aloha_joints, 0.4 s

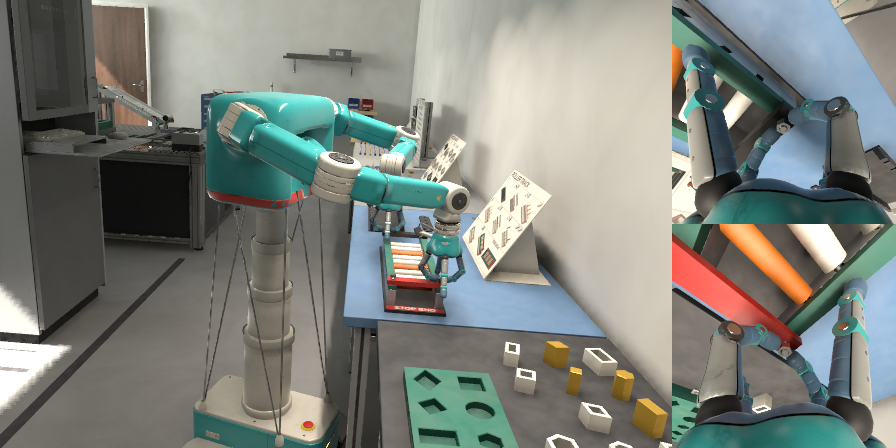R joints 69 36 -69 66 78 -82 28, 559 -212 76, 0 0 -100, 97 23 0, 14, tips 0 -14 109, 80 0 121, 0 14 109, -84 0 118. L joints 63 46 -77 123 -111 84 -77, 333 152 75, 0 0 -100, -97 -24 0, 17, tips 0 15 111, 89 0 115, 0 -15 111, -89 0 115. Torso joints 484. Base. Camera 696 -1468 559, -30 91 -27, 94 33 6
[1.107, 0.808, -1.352, 2.138, -1.935, 1.466, -1.346, 0.14, 0.000, 0.015, 0.111, 0.089, 0.000, 0.115, 0.000, -0.015, 0.111, -0.089, 0.000, 0.115, 1.204, 0.630, -1.204, 1.149, 1.367, -1.428, 0.497, 0.11, 0.000, -0.014, 0.109, 0.080, 0.000, 0.121, 0.000, 0.014, 0.109, -0.084, 0.000, 0.118, 0.484, 0.000, 0.000, 0.000]

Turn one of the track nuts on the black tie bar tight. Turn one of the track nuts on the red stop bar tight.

[1.009, 0.782, -1.245, 2.140, -1.983, 1.560, -0.500, 0.10, 0.000, 0.012, 0.111, 0.097, 0.000, 0.108, 0.000, -0.011, 0.111, -0.096, 0.000, 0.108, 1.230, 0.640, -1.256, 1.153, 1.406, -1.399, -0.380, 0.10, 0.000, -0.011, 0.111, 0.096, 0.000, 0.108, 0.000, 0.012, 0.111, -0.096, 0.000, 0.108, 0.484, 0.000, 0.000, 0.000]
